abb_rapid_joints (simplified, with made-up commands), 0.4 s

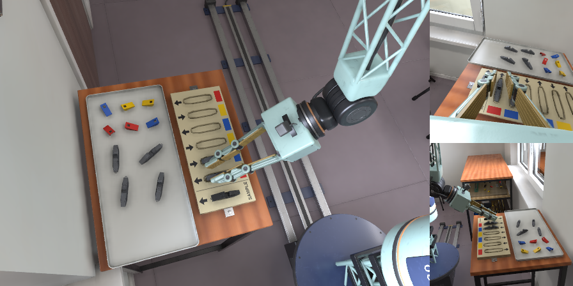R joints 57 55 138 -55 -59 -14, 561 -386 70, 78 8 -62, 10 -100 -1, 28. Torso joints 165. Base. Camera 729 -169 805, -22 -36 -91, -96 26 13
MoveAbsJ [57.2,55.3,138.4,-54.9,-59.0,-13.8], v10, fine, tool0;
g_MoveTo 28.3;
Set_torso [165.1];
Set_base [0.0,0.0,0.0];

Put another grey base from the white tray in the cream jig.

MoveAbsJ [53.0,52.7,121.7,-85.5,-45.7,8.1], v400, fine, tool0;
Set_base [-0.1,-0.2,0.0];
